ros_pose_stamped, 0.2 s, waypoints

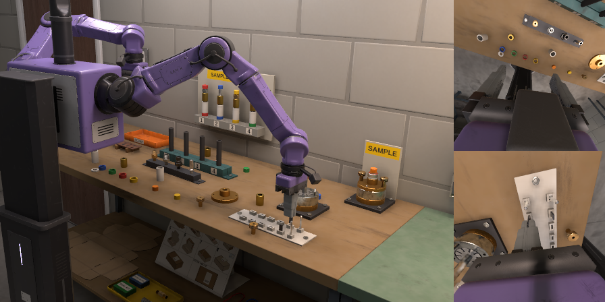R 251 -698 56, 0 0 -100, -99 16 0, 2. L 359 -5 307, 0 0 -100, 0 -100 0, 94. Base. Camera -957 -1215 646, 81 50 -30, 53 -85 2
right_pose: {position: {x: 0.2511, y: -0.6980, z: 0.0557}, orientation: {x: 0.649, y: -0.760, z: 0.002, w: 0.000}}
right_gripper: {position: 0.0020}
left_pose: {position: {x: 0.3589, y: -0.0050, z: 0.3071}, orientation: {x: -1.000, y: 0.000, z: 0.000, w: 0.001}}
left_gripper: {position: 0.0940}
base: {forward: 0.0000, left: 0.0000, turn_left: 0.000}

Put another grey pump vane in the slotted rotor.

right_pose: {position: {x: 0.2819, y: -0.6906, z: 0.1057}, orientation: {x: 0.602, y: -0.798, z: 0.000, w: 0.002}}
right_gripper: {position: 0.0001}
left_pose: {position: {x: 0.3597, y: -0.0041, z: 0.3072}, orientation: {x: -1.000, y: 0.000, z: 0.000, w: 0.000}}
base: {forward: 0.0000, left: 0.0000, turn_left: -0.001}
